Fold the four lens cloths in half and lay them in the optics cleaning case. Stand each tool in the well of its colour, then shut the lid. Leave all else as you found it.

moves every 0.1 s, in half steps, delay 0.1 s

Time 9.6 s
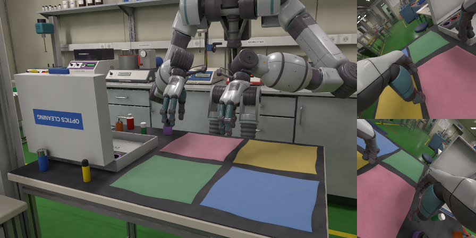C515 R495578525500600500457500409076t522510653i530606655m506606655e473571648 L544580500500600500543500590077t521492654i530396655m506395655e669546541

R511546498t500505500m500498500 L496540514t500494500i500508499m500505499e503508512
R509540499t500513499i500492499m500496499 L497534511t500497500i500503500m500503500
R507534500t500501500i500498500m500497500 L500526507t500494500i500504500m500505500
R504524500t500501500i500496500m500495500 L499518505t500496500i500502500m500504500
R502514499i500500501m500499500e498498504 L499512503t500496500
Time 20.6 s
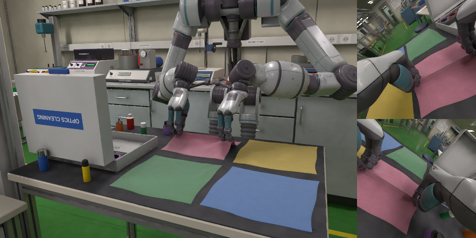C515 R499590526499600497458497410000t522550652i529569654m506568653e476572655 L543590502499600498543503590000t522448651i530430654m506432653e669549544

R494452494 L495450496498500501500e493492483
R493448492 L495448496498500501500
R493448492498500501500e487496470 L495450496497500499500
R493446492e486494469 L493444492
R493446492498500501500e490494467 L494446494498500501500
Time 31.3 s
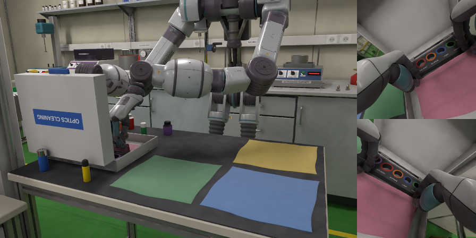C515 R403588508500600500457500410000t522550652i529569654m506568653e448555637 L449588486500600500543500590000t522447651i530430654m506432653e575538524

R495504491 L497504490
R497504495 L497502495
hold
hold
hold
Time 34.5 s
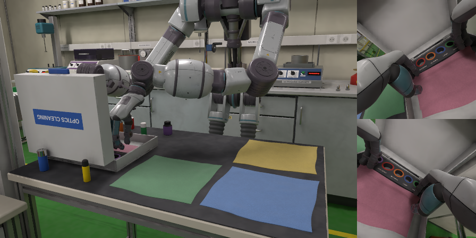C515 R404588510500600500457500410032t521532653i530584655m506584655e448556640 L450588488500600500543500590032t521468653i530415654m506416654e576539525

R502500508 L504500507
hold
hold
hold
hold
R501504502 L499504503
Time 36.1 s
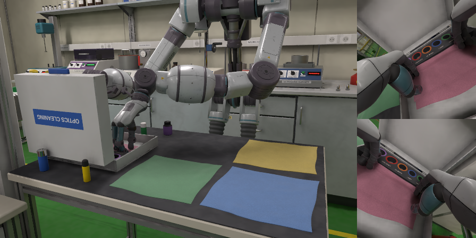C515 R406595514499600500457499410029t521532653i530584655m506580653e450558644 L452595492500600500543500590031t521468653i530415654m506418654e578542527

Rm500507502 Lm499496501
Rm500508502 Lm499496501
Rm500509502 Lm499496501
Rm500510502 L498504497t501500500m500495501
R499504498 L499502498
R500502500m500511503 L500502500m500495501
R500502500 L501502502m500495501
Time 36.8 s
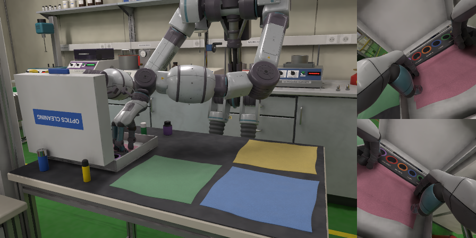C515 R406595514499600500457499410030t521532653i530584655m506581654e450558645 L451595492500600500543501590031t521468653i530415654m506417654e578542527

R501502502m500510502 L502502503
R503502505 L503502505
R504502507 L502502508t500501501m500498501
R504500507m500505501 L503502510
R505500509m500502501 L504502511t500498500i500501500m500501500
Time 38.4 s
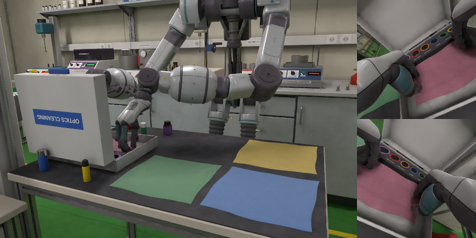C515 R408595519500600500457500410032t521532653i530584655m506584654e451559650 L454595497500600500543500590027t522464652i530418654m506416654e581545528

R502484499t501498500i500502500m500502500 L502484499t500503501i500498500m500499500
R502470496 L502470496t500505501i500497500m500498500e502488487
R504462495t500498500 L504462495e502484485
R506456494t500498500i500501500m500501500 L506456494t500504500i500497500m500497500e502484485
R509458495i500501500m500501500 L507458496t500502500i500499500m500499500
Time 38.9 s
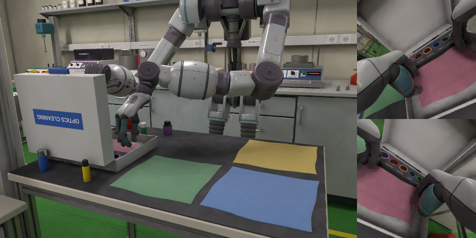C515 R409588518500600500457500410036t521530653i530586655m506586654e450558649 L454588496500600500543500590034t522469653i530415654m506414654e581543526

R509464495t500498500i500502500m500502500 L508464493t500503500i500497500m500498500
R509472492 L509470492t500502500i500498500
R517480485t500498500i500502500m500502500 L517482485t500503500i500497500m500497500
R528488477 L526488478i500499500m500499500
R543492467t500497500i500502500m500502500 L542492466t500503500i500498500m500497500
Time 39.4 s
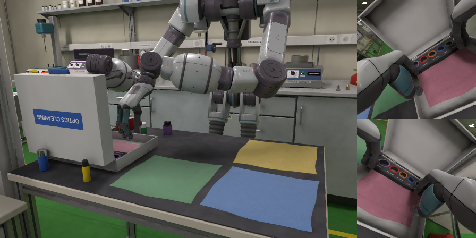C515 R412580516500600500457500410041t521528653i530589655m506589654e448557646 L458580494500600500543500590041t521472653i530411654m506411654e583540523

R556492457t500499500i500501500 L555492456t500502500m500499500e553494476
R569490448t500497500i500503500m500503500 L568492446t500503500i500497500m500497500e565490473
R578492443t500499500i500501500m500501500 L577492441t500501500i500498500m500499500e574490475
R581492436t500497500i500503500m500503500 L582494435t500502500i500497500m500497500e577492477
R582496435t500499500i500501500m500501500 L584498434i500499500m500499500e577490480
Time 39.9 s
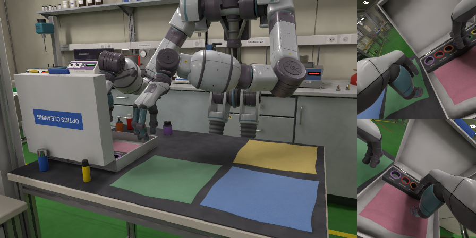C515 R429577502500600500457500410046t521525653i530591655m506591654e454559634 L475577480500600500543500590047t521475653i530408654m506408654e598539517

R582496435t500497500i500503500m500503500 L581498433t500503500i500498500m500497500e573488482
R579494437t500499500i500501500m500501500 L577494434t500502500m500499500e570484484
R572500441t500497500i500503500m500503500 L569500440t500503500i500497500m500497500e560486488
R562500444 L561500443i500498500
R553502448 L554502445
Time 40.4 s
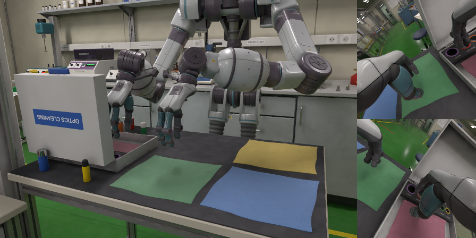C515 R450577485500600501457500410053t521522653i530595655m506595654e464561618 L495577463500600500543500590053t521479653i530405654m506405654e618535512

R548508448 L547506446
R546512447 L544512448
R543514447 L542516445
R539518449e518492464 L538522447e525488495
R535522454e494482471 L533522453
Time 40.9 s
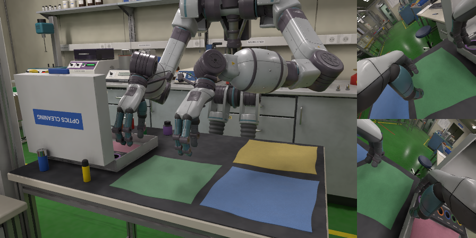C515 R462579473500600501457501410055t521521653i530596655m506596654e472560604 L507579450500600500543500590055t521479653i530404654m506404654e627533511

R524522462e488484477 L523522461
R515524470 L515522470
R508526479 L508526479
R503524482 L503524482
R501526486e489490497 L501526486
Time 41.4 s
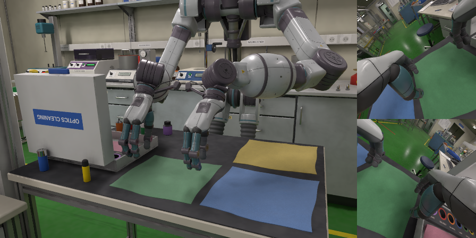C515 R468586463500600501457501410055t521521653i530596655m506596654e472558598 L512586440500600500543500590055t521479653i530404654m506404654e630532511

R500528488e474484499 L500528488
R495522491e479488501 L498522492
R497516495 L498518497
R499510498
hold
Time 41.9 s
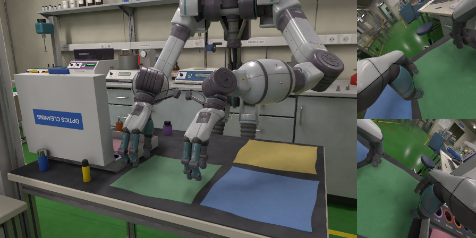C515 R468592460500600501457501410055t521521653i530596655m506596654e470555597 L512592437500600500543500590055t521479653i530404654m506404654e628533511

hold
hold
L500502500
R500500500
R500502500 L500504500
R500508500 L500510500
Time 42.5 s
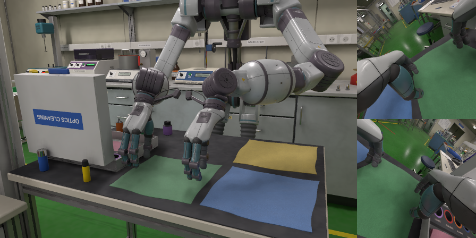C515 R468592460500600500457500410055t521521653i530596655m506596654e470555597 L512592437500600500543500590055t521479653i530404654m506404654e628533512

R499516498 L500516500
R498520497 L497518499502500499500
R496518498 L497516499
R497514499 L499512498
R500510500 L500510500
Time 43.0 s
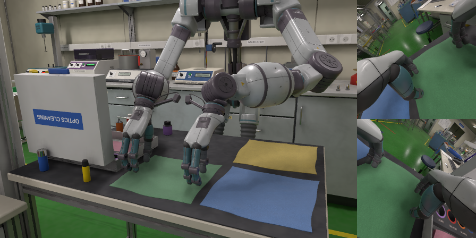C515 R467595460500600501457500410055t521521653i530596655m506596654e470556597 L512595437500600501543499590055t521479653i530404654m506404654e626534512

R502508499 L499508498
R502506499 L499506498
R500506500 L500506500
hold
R499502498
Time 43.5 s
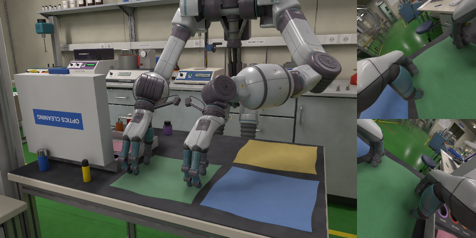C515 R467598460500600500457500410055t521521653i530596655m506596654e471556597 L512597437500600501543499590055t521480653i530405654m506404654e626535513

Rt501499500 Lt501500500
R499502498
Lm501500501
hold
R499504498
R499506498i500499500
Rt501506500i500496500m500498500 Lt500493500i500504500m500502500
Rt501513499i500492499m500496500 Lt501486498i500508499m500504499
Rt501518497i500489498m500495499 Lt501481497i500511499m500506499
Rt501513498i500490498m500494499 Lm500506499
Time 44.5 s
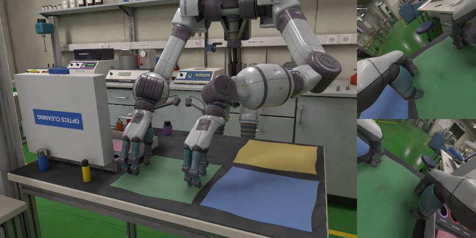C515 R467598459500600500457500410049t522525653i530594655m506594654e471556597 L512597437500600501543499590051t521478653i530408654m506406654e626535513

Rt500504499i500495499 Lt500494499
Rt500498501i500500501 Lt500501501i500504500m500503500
Rt499496501m500496500 Lt499504502i500502500
Rt500496501i500502501m500497500 Lt499504502
Rt500494501i500503501m500499501 Lt500506501i500501500m500499501
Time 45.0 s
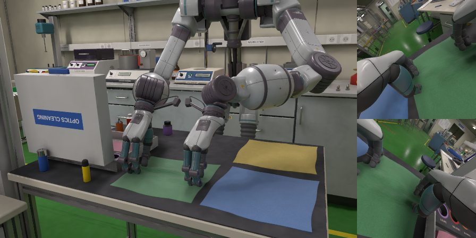C515 R467598459500600500457500410033t522535652i530585654m506591654e471556597 L512597437500600500543500590032t522464651i530412654m506412653e626535513

Rt500493501i500505501m500501501 Lt500508501i500498500m500497501
Rt499493501m500502501 Lt499509501
Rt499494501i500506501 Lt499509501i500497500
Rt499494501 L500506500t499509501m499497501
Ri500506500m500502500 Lt499509501
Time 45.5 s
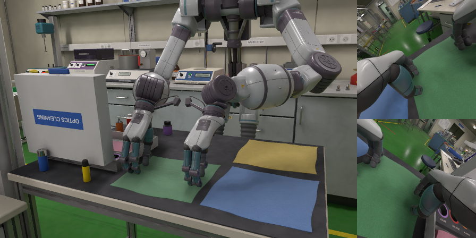C515 R467598459500600500457500410041t521528653i530588654m506590654e471556597 L512597437500600501543499590039t522470653i530410654m506411654e626535513

hold
Rt500501500i500499500m500500501 Lt500501500i500502500m500501500
Rt500506499i500494500m500498500 Lt500497500i500501500
Rt501511498i500490499m500496499 Lt501492499i500504500m500502500
Rt501515497i500490498m500495499 Lt501487498i500507499m500504499
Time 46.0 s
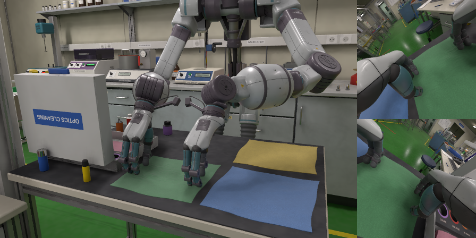C515 R467598459500600500457500410042t521527653i530589655m506590654e471556597 L512597437500600501543499590042t521472653i530410654m506411654e626535512

Rt500496501i500502500m500498500 Lt501488498
Rt499494502i500503501m500498501 Lt501486497i500510498m500507498
Rt500496502i500502501m500500501
Rt500505499i500495499m500499499 Lt500496499i500507499m500504500
Rt501510498i500491498m500497499 Lt498515504i500496502m500497502
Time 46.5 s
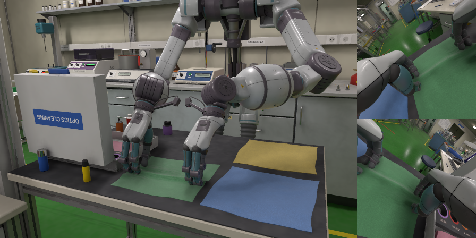C515 R467598459500600500457500410033t522533653i530586654m506588654e471556597 L512597437500600501543500590017t523455650i530418653m506417653e626535513

Rt501512497i500491498m500495499 Lt498513504i500497502m500498502
Rt501510498
Rt500505499m500497500 Lt500506501
Rt499500500i500499500 Lt500506501
Rt499497501i500500501 Lt500507501
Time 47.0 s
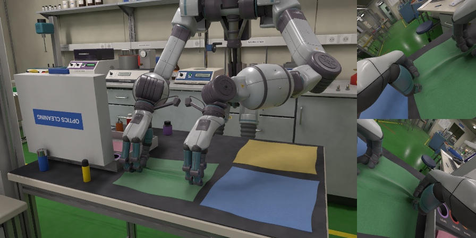C515 R467598459500600500457500410013t523545650i530576652m506583653e471556597 L512597437500600501543499590026t522464653i530418654m506417654e626535513

Rt499495502i500501502 Lt499507501
Rt499495502i500502501m500500501 Lt499507501
Ri500501500 Lt499507501i500498501
Li500497501
Rt500497501 Lt499507501m501499501
Ri500500501
Rt500497501 L500506500
Rt500496501i500501501 L500500500
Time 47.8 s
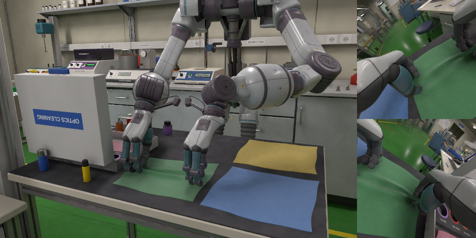C515 R467598459500600500457500410019t522541652i530578654m506582654e471556597 L512597437500600501543499590030t521467653i530418655m506417655e626535513

Ri500501500m500498500 L500494500i501497500
Rm500497500 L500490500t501500500
Rt500499501i500499500m500498500 L500488500t501498499i500498499m499498499
Rm500496500 Li499500499
Rt500505499i500496499m500499500 L501498502i499499500m499498500
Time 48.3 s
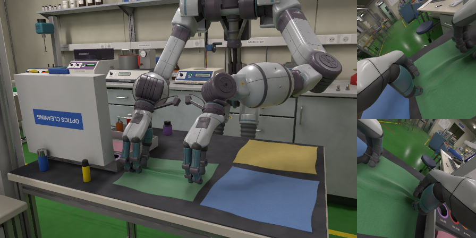C515 R467598459500600500457500410019t522540653i530578654m506580654e471556597 L512595437500600501543499590036t521471654i530414655m506416655e626534512

Rt501515496i500490497m500495499 L502502503t500501500i500498500m500498500
Rt502523492i499485495m500493497 L500502504t500503500i500497500m500496500
Rt502520492i499487495m500493497 L500502504t500503500i500497500
Rt502515494i500489496m500494498 L501500506498500501500
L502500508t500504500i500497500m500497500
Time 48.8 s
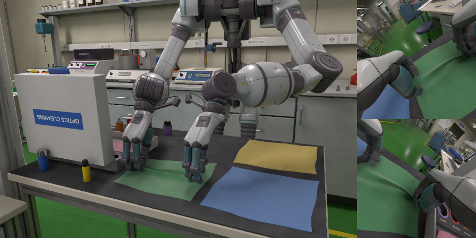C515 R467598459500600500457500410002t522551650i529570652m506575653e471556597 L512595438500600501543499590040t521472653i530412654m506412654e627534512

Rt502515494 L502502508t500503500
Rt502516494i499488496 L502502503t500504500i500496500m500496500
Rm500496499 L502502503t500502500i500498500m500498500
Rm500495499 Lt500504500i500496500m500496500
Ri500487495 L499502503
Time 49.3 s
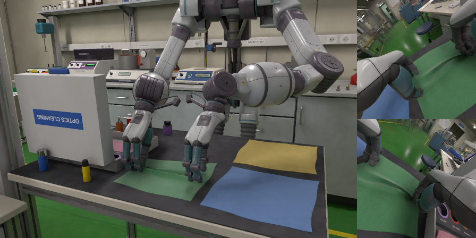C515 R467598459500600500457500410001t522551650i529571653m506573653e471556597 L513594439500600500543500590049t521477653i530407654m505407655e628535513

Rt502517493 L499502503
Rm501495498
hold
hold
L500504500
L500508500
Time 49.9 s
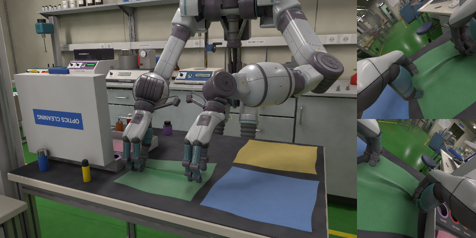C515 R467598459500600500457500410000t523551651i530571653m506573653e471556597 L513594440500600500543500590055t521480653i530404654m505404655e628535513

L501510502
L501510502
L500510500
L498510501498500501500
L499510503
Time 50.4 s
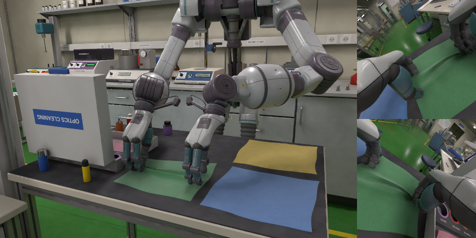C515 R467598459500600500457500410000t523551651i530571653m506572653e471556597 L513596440500600500543500590055t521480653i530404654m505404655e628536514

L501510502
hold
Lt501502501
Ri499486495 Lt501499500
Lt501494500i500503500m500502500
Lt502490499i500506499m500503499
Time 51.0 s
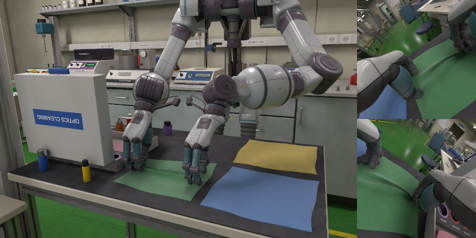C515 R467598459500600500457500410000t522551651i530571653m506572653e471556597 L513597440500600500543500590054t520479653i530404654m505404654e628536514

Rt502518493 L500510500t502485498i500509499m500505499
Rm500495498 Lt503478496i500511498m500507498
Lt502479496i500510498m501507499
Lt502481496i500511498m501508499
Lt501491499i500508499
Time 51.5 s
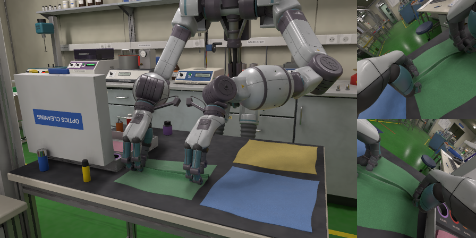C515 R467598459500600500457500410000t522551651i529571653m506572653e471556597 L513597440499600500543501590022t523457649i530417652m506412653e628536514

Lt500500501i500503500m500504500
Lt499505502i500499501m500503501
Lt499507502i500498501
Lt499506502i500498501
Lt499508502i500496501m500501500
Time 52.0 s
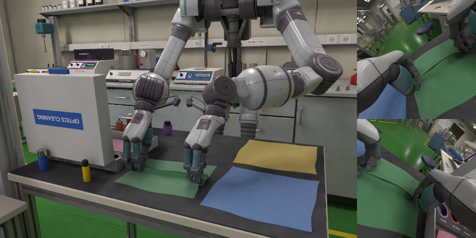C515 R467598459500600500457500410000t522551651i529571653m506572653e471556597 L512597440499600499543502590019t522458651i530420653m506415654e628537514

Lt499511503i500494502m500499501
Lt499512502
L503508501t499513502i500495501
Lt499512502i500495501m499499501
Lt499512502
Lt500512502i500496501
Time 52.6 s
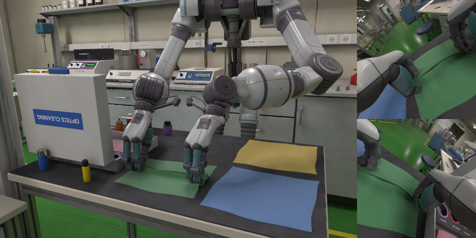C515 R467598459500600500457500410000t522551651i529571653m506572653e471556597 L512597440499600499543501590030t521465652i530415655m506415654e628536514

Lt500503501i500501500m500501500
Lt500497500i500504499m500502499
Lt500493499i500506499m501503499
Lt501491498i500507498m501503499
Li500504499
Lt500495499
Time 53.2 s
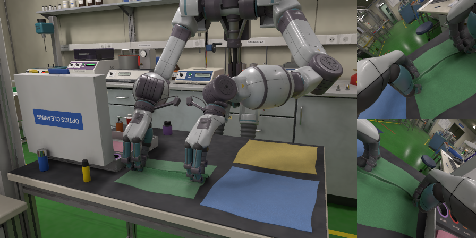C515 R467598460500600500457500410000t522551651i529571653m506572653e471556597 L513597441499600500543500590024t522464652i530421653m506418654e628536514

Lt500497500i500499501
Lt500499500
hold
Lt500500501i500499500
Lt500501501
Lt500498500i501500500
Lt500495499i500503500m500502500
Lt501490498i500506499m500504500
Lt501483495i499510497m500506498
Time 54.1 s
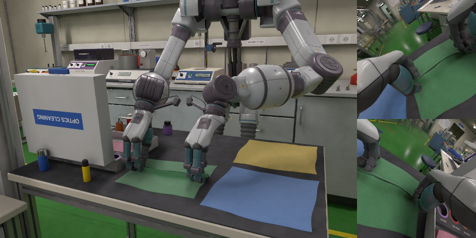C515 R467598459500600500457500410000t522551651i529571653m506572653e471556597 L513597441499600500543501590022t522462653i530421654m506419654e628536514

Lt502478493i500512496m500507498
Li500509497
L500504500t501491497
Lt500493498i500505499
Lt500495498m500501500
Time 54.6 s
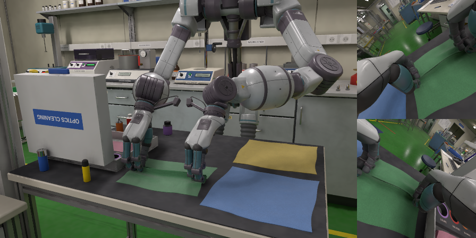C515 R467598459500600500457500410000t522551651i529571653m506572653e471556597 L513598440499600499543501590002t523449649i530428652m506426652e628537514

Lt501492497i500507498m500503500
hold
Lt501488496i499510497m500504499
Lt501486495
Li499511497m500504499
L502504499t501485494i500512496
hold
Li500513496m500503499
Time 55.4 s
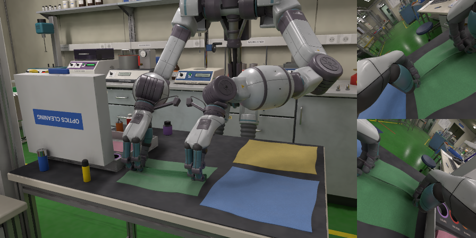C515 R467598459500600500457500410000t522551651i529571653m506572653e471556597 L512597440499600499543501590000t523449650i529429653m506430652e628537514

Lt501484494
Lm500504499
hold
Lt502483494i500513496m500504499
Li500514495m500504498
Lm500505498
Lt501482493
Li499515495
hold
R500502500 L500504500e501494495
R500498500 L502502499t501481492i499515494m501505498
R500492500m500495498 L502496499
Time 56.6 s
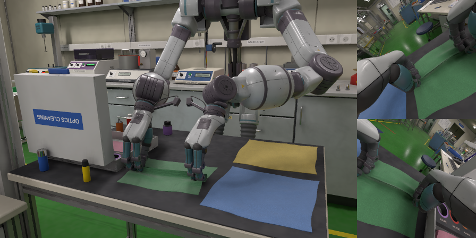C515 R467598459500600500457500410000t522551651i529571653m506572653e471556597 L512597440499600499543501590000t523449651i530430654m506431653e629536514

R500484500 L500486500502500499500
R498478501 L500480500m500505498
R499476503 L500476500
R501476502 L500476500502500499500
R501472502 L500472500
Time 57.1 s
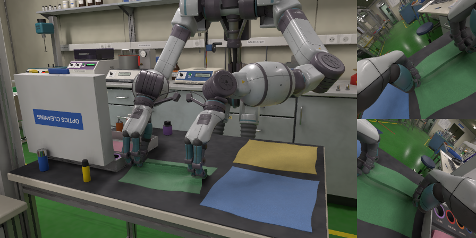C515 R467594459500600500457500410000t522551651i529571653m506572653e470556597 L513594440499600500543501590000t523449651i530430654m506431653e629535513

R501468502 L500468500m500505498
R501466502 L500466500
R501462502 L500462500
R499456503 L501458502i499515494
R499454503 L501456502
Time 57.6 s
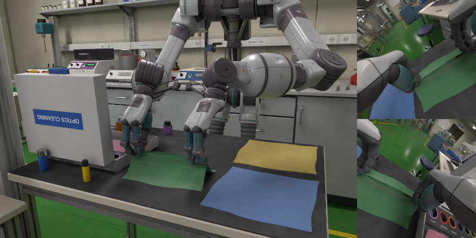C515 R468584460500600500457500410000t522551651i529571653m506572653e469554595 L512584440500600500543500591000t522449651i530430654m506432653e630532511

R500454504e486488492 L502452499e505478485
R502454503e486488492 L502452499
R502456503 L501454502
R502456503 L501458502
R500458504 L500456500
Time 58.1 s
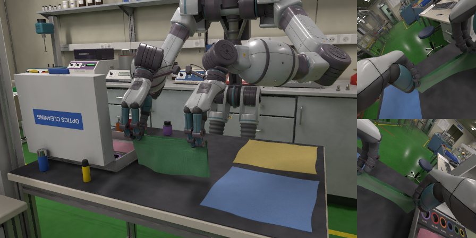C515 R468572461500600500457500410000t522551651i529571653m506572653e466551593 L513571440500600500542500591000t522449651i530430654m506432653e631527507

R502460508 L503460505
R505462516 L505462513
R507460524 L507460519
R509460532 L511460526
R511466531 L513466530
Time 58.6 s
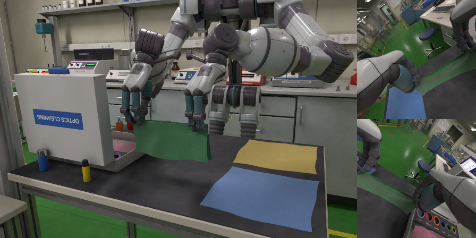C515 R469560464500600500457500410000t522551651i529571653m506572653e464550592 L513560443499600500543500590000t522449651i530430654m506432653e632524506

R509476527 L510476524
R506486518 L505484516e509490495
hold
hold
hold
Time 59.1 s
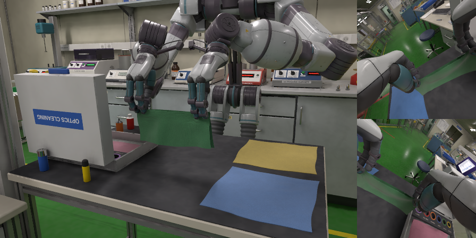C515 R471554470500600500457500410000t522551651i529571653m506572653e463550594 L515553448500600500543500591000t522449651i530430654m506432653e635522505

hold
hold
hold
hold
R498500501
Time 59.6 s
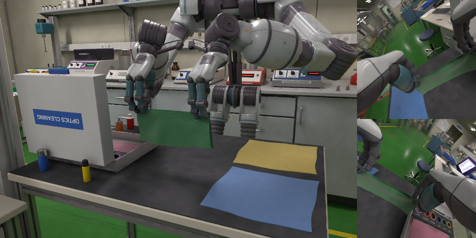C515 R471554470500600500457500410000t522551651i529571653m506572653e463550594 L515554448500600500543500591000t522449651i530430654m506432653e635522505

R496500505 L499500503
R493498511 L493500511
R484498521 L485498523
R474498534 L476496535
R464496545 L466496545
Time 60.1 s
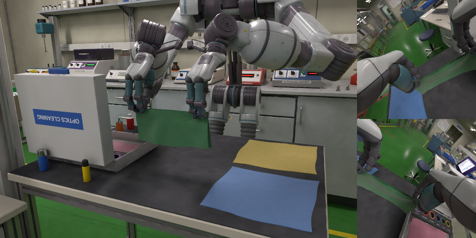C515 R470554471500600500457500410000t522551651i529571653m506572653e462551596 L514554449500600500543500591000t522449651i530430654m506432653e634523505

R456496552e467502550 L460496554
R456498556e464502554 L456496556
R453496558 L455496557
R451500559 L454502560
R449498558 L451500562
